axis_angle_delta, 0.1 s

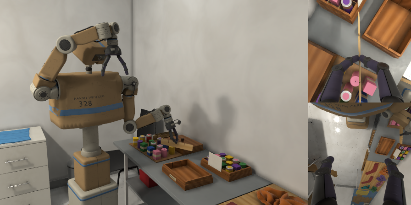R 238 57 649, 14 0 -99, 0 100 0, 126, tips 0 -74 146, 0 74 147. L 234 527 150, 36 17 -92, 41 -91 -1, 0, tips 0 6 145, 0 -7 146. Base. Camera 1473 -618 781, -78 59 -21, 61 80 1

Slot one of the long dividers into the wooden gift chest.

right position: 0.0 0.0 0.0
left position: 4.9 -3.0 0.0; rotation: 0.02 -0.06 -1.00 8.6; thumb: 0.0 -2.7 -1.8; index: 0.0 4.0 -3.1
base: 0.0 0.0 0.0
